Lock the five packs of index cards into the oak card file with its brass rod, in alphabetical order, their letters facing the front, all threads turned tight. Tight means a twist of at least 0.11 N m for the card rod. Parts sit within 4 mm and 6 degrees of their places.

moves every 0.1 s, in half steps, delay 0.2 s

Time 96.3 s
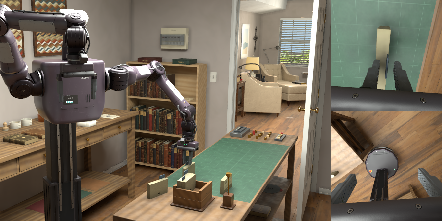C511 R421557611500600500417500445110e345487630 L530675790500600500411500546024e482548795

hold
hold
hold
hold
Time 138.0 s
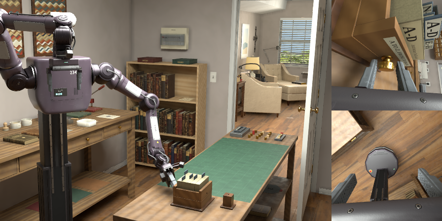C511 R395557668500600500417500445110e320487687 L514681715531522408487405473034e469601805

hold
L497496501501500498500
L498498499519498490500
L500498500542498477500
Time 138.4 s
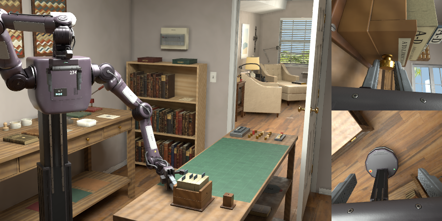C511 R395557667500600500417500445110e320487687 L513681715530513406493402484025e466604804

L500500500560500469500
L501502503572500464500
L501502503580500462500
L500502504587502458500
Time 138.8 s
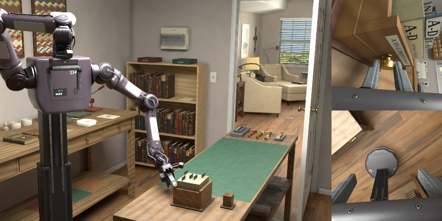C511 R395556668500600500417500445110e320487687 L514682716536540416477416450025e479586810

L500502504591502459500
L499502506595502456500
L501502507596502454500
L502498505596502454500
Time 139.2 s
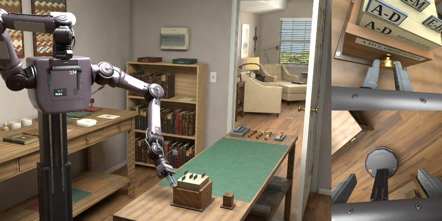C511 R395557667500600500417500445110e320487687 L514682717554572456459478412025e483581804

L502496505593502455500
L502496505590502456500
L503496504584502459500
L501496503580502462500
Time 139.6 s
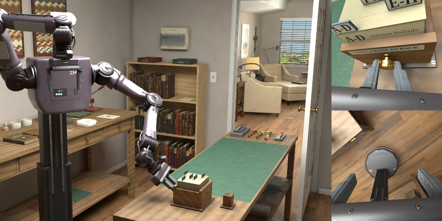C511 R395557667500600500417500445110e320487687 L515682718579561508464556425025e475596781

L501496503573502467500
L499496502564500471500
L499494502543500480500
L498496499
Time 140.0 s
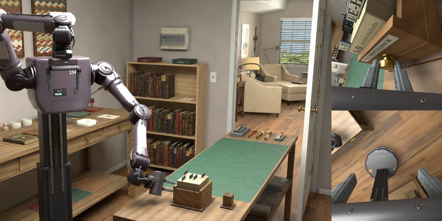C511 R395557667500600500417500445110e320487687 L515681719592522533487595472025e458604757

hold
hold
L498498499498500499510
L498498499498500499509
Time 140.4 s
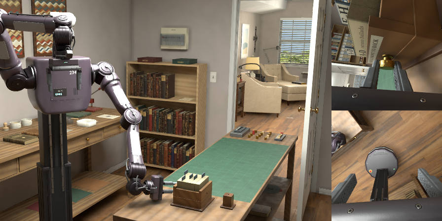C511 R395557668500600500417500445110e320487687 L515681719593512535493599485025e455605754

hold
hold
hold
hold
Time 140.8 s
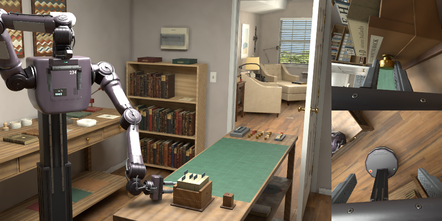C511 R395557667500600500417500445110e320487687 L515681718593512535493599485034e454605754

L497500505499500502500
L497500505481500510500e528490520
L498502504456500522500
L501502503438500530500
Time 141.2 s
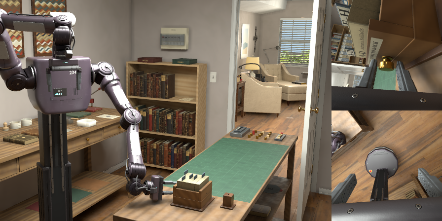C511 R395557667500600500417500445110e320487687 L515681718593514535491598483034e458604756

L499504502426500535500
L498502499417500539500
L496500498412500541500
L496502495405498544500
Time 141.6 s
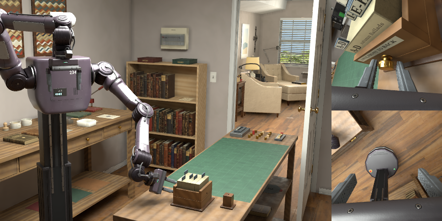C511 R395557667500600500417500445110e320487687 L515682718585550518470573439034e475596779

L492504493403500548500
L492500493402500547500e517440594
L493496492402500547500e503462574
L496492491403502545500e492490553
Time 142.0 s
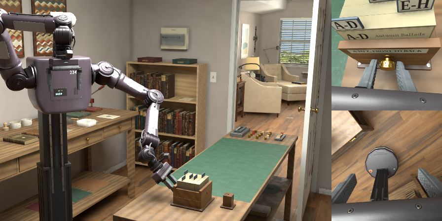C511 R395557668500600500417500445110e320487687 L514683717563573473457503410034e483581802

L497492494405502541500e483522527
L497492496410500540500
L495492497415502538500
L495492497423502533500
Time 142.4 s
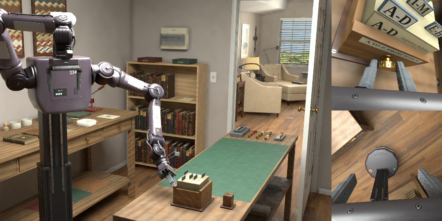C511 R395557668500600500417500445110e320487687 L514682716540553425470431435034e480584810

L494492499434502530467
L494496503457500520500
L493500505
L496498503
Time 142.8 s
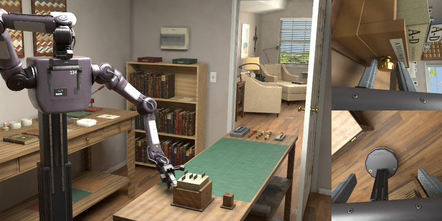C511 R395557667500600500417500445110e320487687 L514681715530516406491402481034e467604804

L497496501498500499500
hold
L497496501501500498500
L500496500516500491500
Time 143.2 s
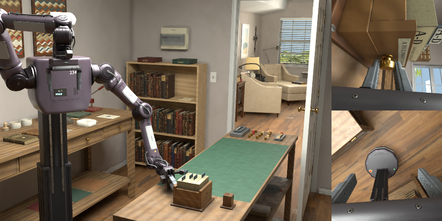C511 R395557667500600500417500445110e320487687 L514681715531513406493401484025e466605803

L500498500541500479500
L500500500559500471500
L501502503571500466500
L501502503580500462500
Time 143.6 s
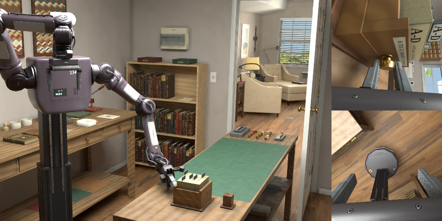C511 R395556668500600500417500445110e320487687 L514681715533530410483408464025e476591809

L500502504587500458500
L500502504589502458500
L501502507595502456500
L501500507596502454500
